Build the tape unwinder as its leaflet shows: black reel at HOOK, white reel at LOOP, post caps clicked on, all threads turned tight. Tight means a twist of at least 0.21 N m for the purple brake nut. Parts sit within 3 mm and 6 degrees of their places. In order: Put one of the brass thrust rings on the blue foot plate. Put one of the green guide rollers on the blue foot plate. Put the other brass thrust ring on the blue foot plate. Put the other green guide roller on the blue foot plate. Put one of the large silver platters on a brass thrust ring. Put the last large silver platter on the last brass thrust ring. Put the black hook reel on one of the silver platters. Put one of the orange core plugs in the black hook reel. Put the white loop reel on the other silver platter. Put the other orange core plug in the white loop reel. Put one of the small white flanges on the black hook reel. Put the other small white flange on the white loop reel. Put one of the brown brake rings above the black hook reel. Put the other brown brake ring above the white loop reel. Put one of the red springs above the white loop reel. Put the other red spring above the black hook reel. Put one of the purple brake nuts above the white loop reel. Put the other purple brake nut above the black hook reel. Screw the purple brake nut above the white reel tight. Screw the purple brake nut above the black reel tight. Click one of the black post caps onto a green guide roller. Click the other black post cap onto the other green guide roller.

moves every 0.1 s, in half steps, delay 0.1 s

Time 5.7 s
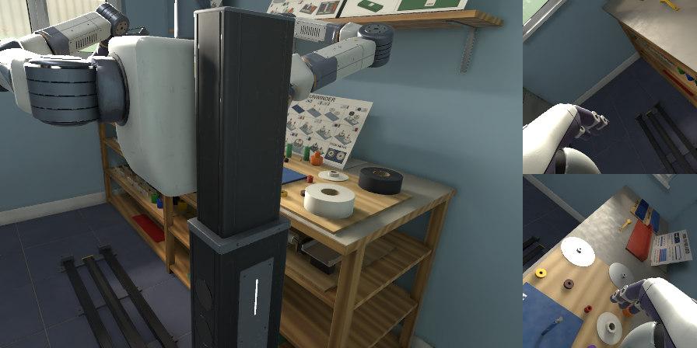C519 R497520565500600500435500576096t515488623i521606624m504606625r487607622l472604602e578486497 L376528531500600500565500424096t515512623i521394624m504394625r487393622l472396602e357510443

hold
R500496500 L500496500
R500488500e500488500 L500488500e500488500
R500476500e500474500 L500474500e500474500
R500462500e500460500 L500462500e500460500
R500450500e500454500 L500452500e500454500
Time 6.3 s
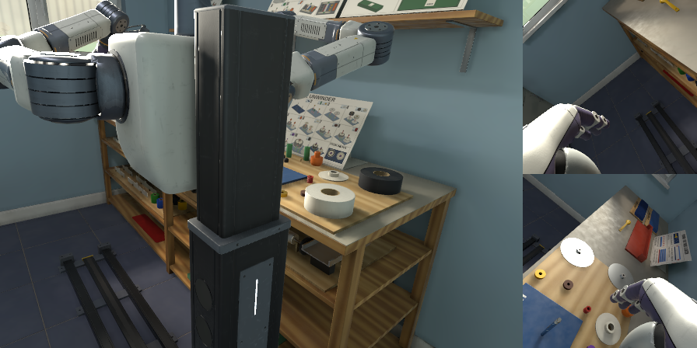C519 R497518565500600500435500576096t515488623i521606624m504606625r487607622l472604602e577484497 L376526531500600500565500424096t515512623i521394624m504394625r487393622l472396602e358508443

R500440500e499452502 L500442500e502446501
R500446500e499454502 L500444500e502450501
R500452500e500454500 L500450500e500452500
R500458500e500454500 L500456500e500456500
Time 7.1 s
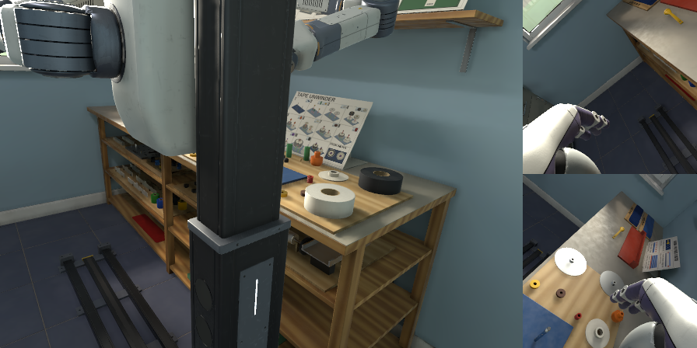C519 R497497565500600500435500576096t515488623i521606624m504606625r487607622l472604602e577464497 L376505531500600500565500424096t515512623i521394624m504394625r487393622l472396602e358487443

R500454500e500454500 L500454500e500454500
R500456500e500454500 L500456500e500456500
R500458500e500456500 L500458500e500456500
R500456500e500456500 L500456500e500456500
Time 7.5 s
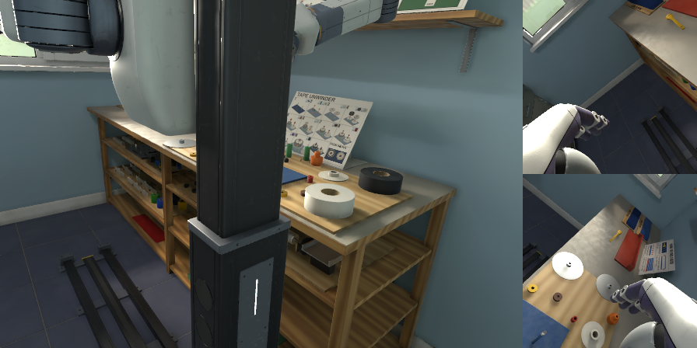C519 R497489565500600500435500576096t515488623i521606624m504606625r487607622l472604602e577457497 L376497531500600500565500424096t515512623i521394624m504394625r487393622l472396602e358480443

R500456500e500456500 L500456500e500456500
R500458500e500456500 L500458500e500458500
R500464500e501456498 L500464500e498460499
R500474500e501464498 L500476500e498470499
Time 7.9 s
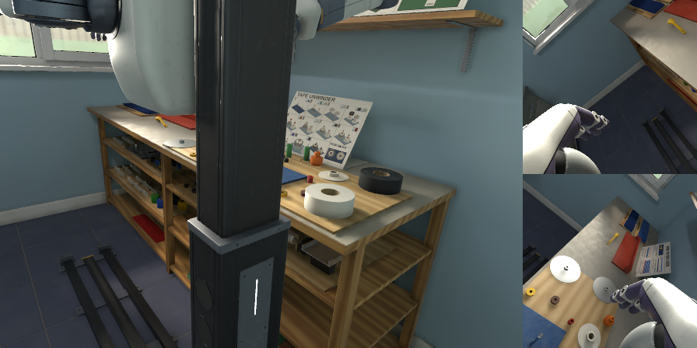C519 R497481565500600500435500576096t515488623i521606624m504606625r487607622l472604602e577448497 L376488531500600500565500424096t515512623i521394624m504394625r487393622l472396602e358471443

L500488500
hold
hold
hold
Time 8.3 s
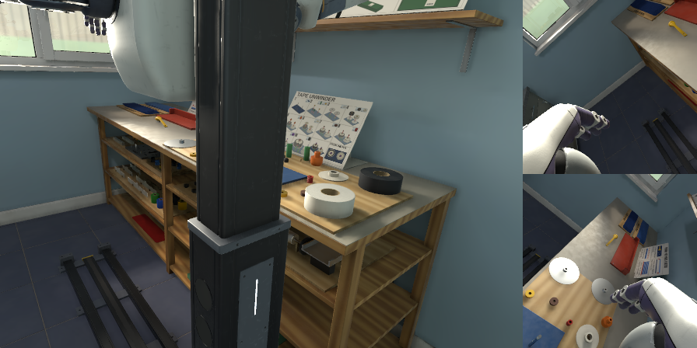C519 R497478565500600500435500576096t515488623i521606624m504606625r487607622l472604602e577444497 L376485531500600500565500424096t515512623i521394624m504394625r487393622l472396602e357468443

hold
hold
B500500498
B502500494
B504500487
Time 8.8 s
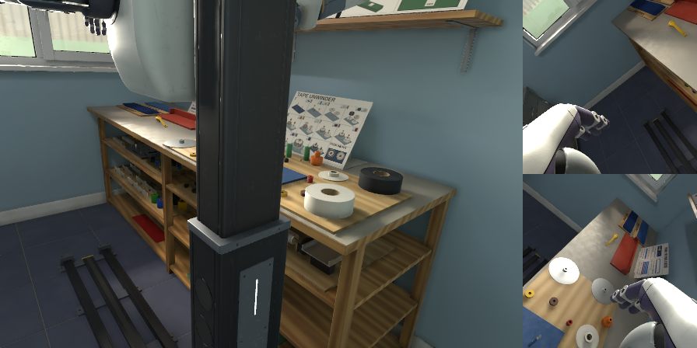C519 R497478565500600500435500576096t515488623i521606624m504606625r487607622l472604602e578444497 L377485531500600500565500424096t515512623i521394624m504394625r487393622l472396602e358468444

B507500480
B509500472
B512500465
B514501458
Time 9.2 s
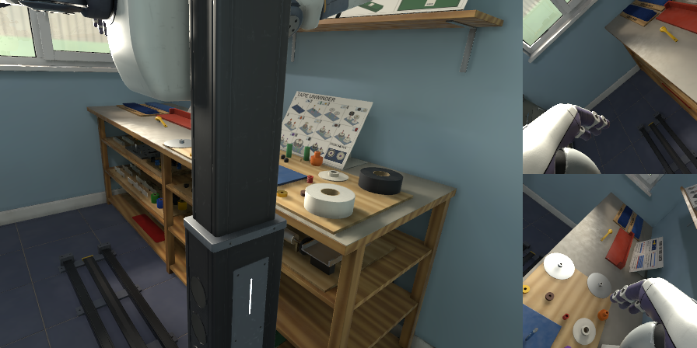C519 R504478565500600500439500579096t515488623i521606624m504606625r487607622l472604602e580444493 L381485538500600500561500421096t515512623i521394624m504394625r487393622l472396602e358468451

B517502452
B519502446
B522503441
B524505436
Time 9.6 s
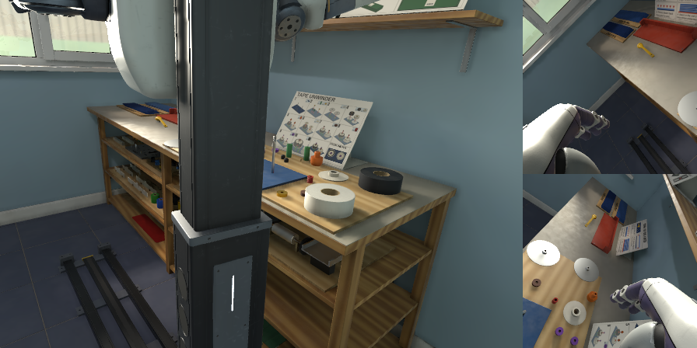C519 R522478565500600500452500588096t515488623i521606624m504606625r487607622l472604602e587444480 L397485557500600500548500412096t515512623i521394624m504394625r487393622l472396602e361468478

B526506431
B528508426
B530510422
B532513419
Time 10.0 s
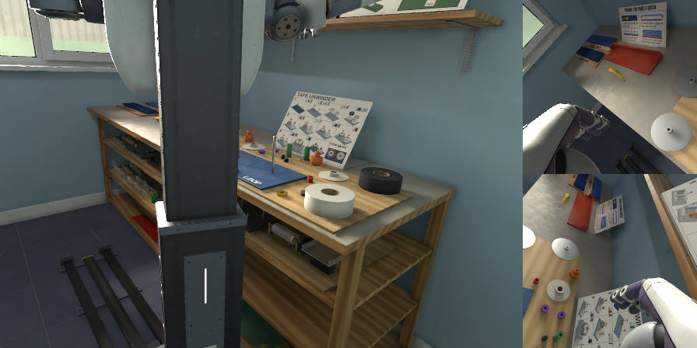C519 R543478560500600500471500596096t515488623i521606624m504606625r487607622l472604602e590444463 L419485577500600500529500404096t515512623i521394624m504394625r487393622l472396602e368468508

B533515417
B533518414
B533521412
B532523411
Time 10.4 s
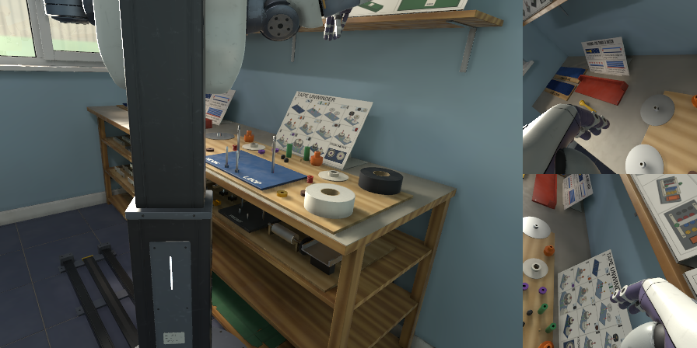C519 R563478548500600500495500600096t515488623i521606624m504606625r487607622l472604602e584444442 L447485595500600500506500400096t515512623i521394624m504394625r487393622l472396602e380468540

B531525411
B528527411
B526528412
B525529413
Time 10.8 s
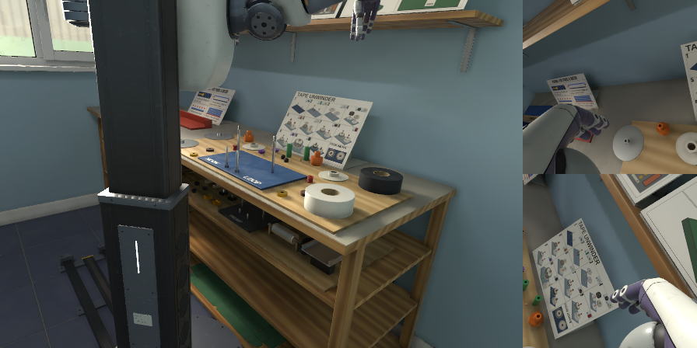C519 R575478531500600500517500599096t515488623i521606624m504606625r487607622l472604602e574444426 L472485603500600500483500401096t515512623i521394624m504394625r487393622l472396602e392468561

B522530415
B519530418
B516529420
B513528423
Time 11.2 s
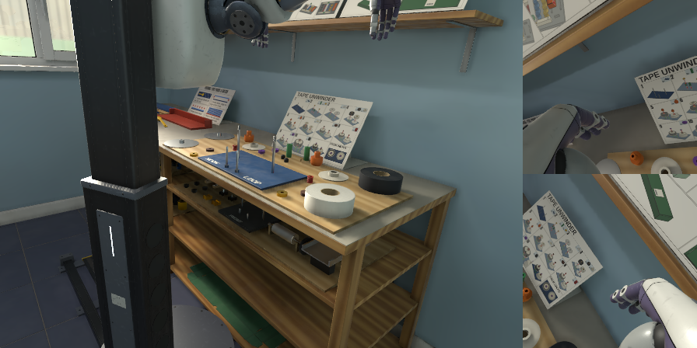C519 R581478505500600500543500590096t515488623i521606624m504606625r487607622l472604602e549444402 L502485602500600500457500410096t515512623i521394624m504394625r487393622l472396602e416468585

B511527427
B509525432
B506523437
B505520443
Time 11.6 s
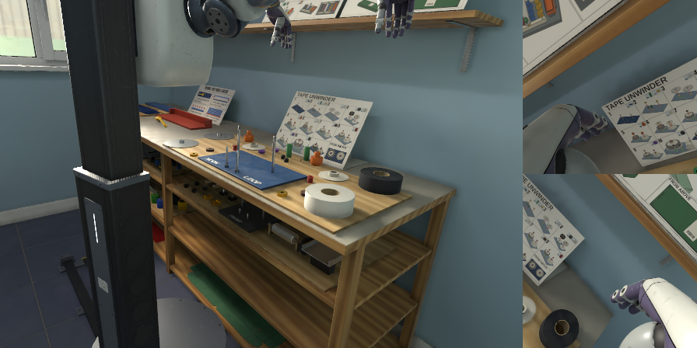C519 R580478484500600500559500581096t515488623i521606624m504606625r487607622l472604602e532444391 L519485594500600500441500419096t515512623i521394624m504394625r487393622l472396602e429468592

B504518449
B502516455
B501513461
B501510468
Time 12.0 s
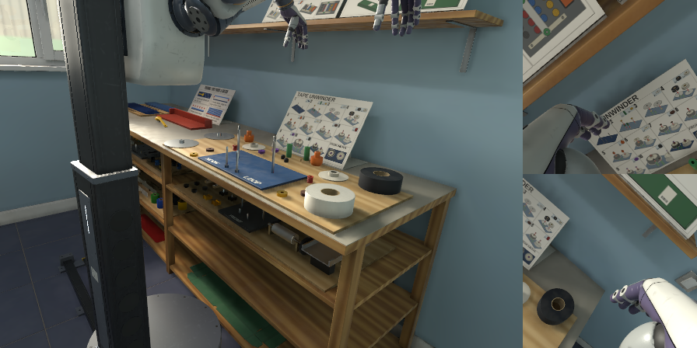C519 R575478465500600500571500570096t515488623i521606624m504606625r487607622l472604602e511444380 L533485583500600500429500430096t515512623i521394624m504394625r487393622l472396602e445468596

B501508475
B500506482
B500504489
hold
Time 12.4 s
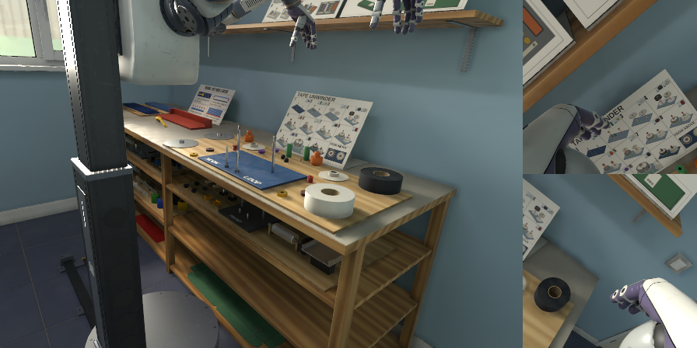C519 R572478458500600500576500565096t515488623i521606624m504606625r487607622l472604602e504444377 L538485578500600500424500435096t515512623i521394624m504394625r487393622l472396602e449468597

hold
hold
hold
hold
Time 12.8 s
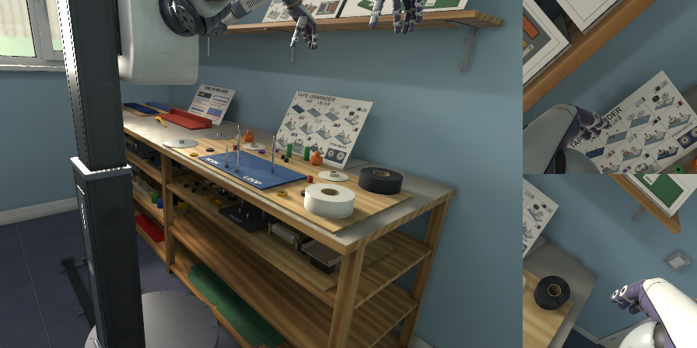C519 R571478457500600500576500565096t515488623i521606624m504606625r487607622l472604602e503444377 L538485578500600500424500435096t515512623i521394624m504394625r487393622l472396602e450468597

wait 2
Ri499500500m500490500r500497501
Ri497500500m500466493r500476499l501488505
Ri495500500m501446471r501442481l504457504
Ri495500500m502453457r502441455l507438480
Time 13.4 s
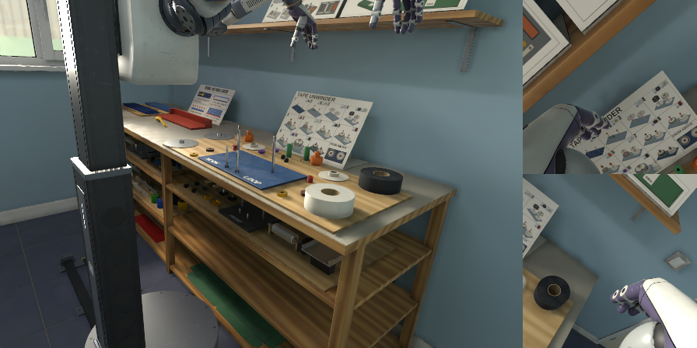C519 R571478457500600500576500565095t515488623i520606624m504591624r487598623l472601604e503444377 L538485578500600500424500435096t515512623i521394624m504394625r487393622l472396602e450468597

Rm501475463r502465451l505452456
Rr501491469l502480458
Rm501498493l501498479
Rm501500495
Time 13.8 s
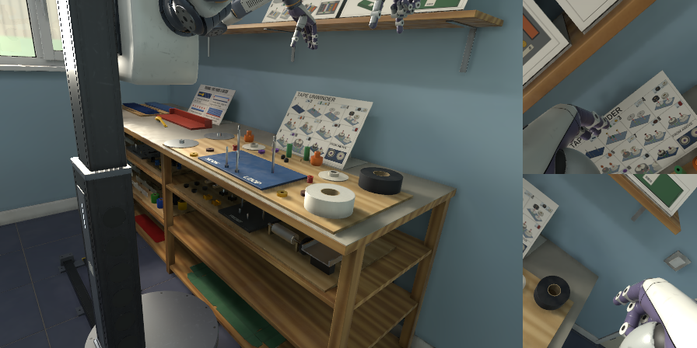C519 R571478457500600500576500565072t515488623i515605624m506544579r489540571l478538565e503444377 L538485578500600500424500435096t515512623i521394624m504394625r487393622l472396602e450468597

Rm500500496r501500498l501500498
Rr501500498 Lm500503500
Rr500500498 Li498500500m500520498r500513502l500503502
Rr500500498l500501499 Li496500500m500547483r500540494l502524507
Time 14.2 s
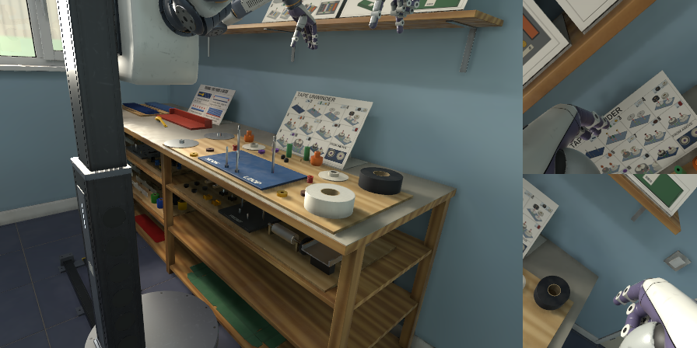C519 R571478457500600500576500565072t515488623i515605624m506544574r490540568l479538561e503444377 L538485578500600500424500435096t515512623i521394624m504396625r487394622l472396602e450468597

Li495500500m502555459r502560468l506556494
Rl500501499 Lm502537455r503549450l507560465
Li498500500m502514469r503522455l504535454
Ll501507468
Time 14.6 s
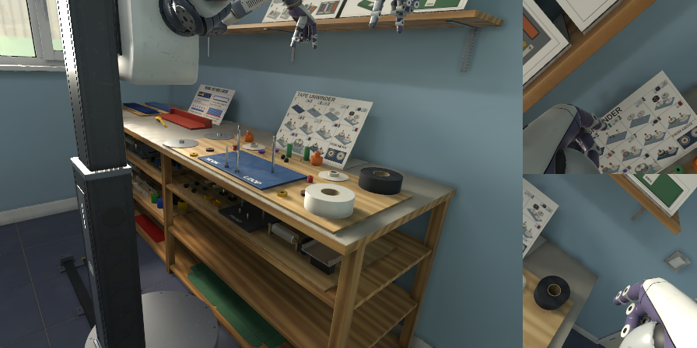C519 R571478457500600500576500565072t515488623i515605624m506544574r490540567l479539560e503444377 L538485578500600500424500435072t515512623i516395624m506454587r489456591l477454594e450468597

Lm500500496l500499487
Lr500500497l501500495
Ll501500497
hold
